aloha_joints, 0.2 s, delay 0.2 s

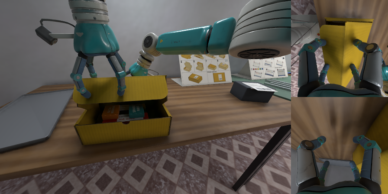R joints 75 19 -60 46 -90 63 76, 622 -23 853, 13 49 -86, -74 62 24, 88, tips 0 -51 123, 50 0 123, 0 50 123, -50 0 123. L joints 83 29 -64 101 -100 97 130, 424 36 947, 11 0 -99, 72 69 8, 88, tips 0 51 123, 50 0 123, 0 -51 123, -51 0 123. Torso joints 414. Base. Head -11 27. Camera 167 -17 1035, 88 -16 -45, -18 -98 0
[1.447, 0.506, -1.124, 1.769, -1.749, 1.694, 2.267, 0.70, 0.000, 0.051, 0.123, 0.050, 0.000, 0.123, 0.000, -0.051, 0.123, -0.051, 0.000, 0.123, 1.302, 0.331, -1.045, 0.796, -1.563, 1.098, 1.329, 0.70, 0.000, -0.051, 0.123, 0.050, 0.000, 0.123, 0.000, 0.050, 0.123, -0.050, 0.000, 0.123, 0.414, 0.000, 0.000, 0.000, -0.185, 0.469]

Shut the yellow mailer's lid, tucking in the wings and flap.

[1.453, 0.461, -1.162, 1.772, -1.830, 1.666, 2.313, 0.67, 0.000, 0.049, 0.123, 0.050, 0.000, 0.123, 0.000, -0.048, 0.123, -0.051, 0.000, 0.122, 1.296, 0.280, -1.067, 0.784, -1.585, 1.062, 1.363, 0.70, 0.000, -0.051, 0.123, 0.050, 0.000, 0.123, 0.000, 0.050, 0.123, -0.050, 0.000, 0.123, 0.413, 0.000, 0.000, 0.000, -0.184, 0.470]
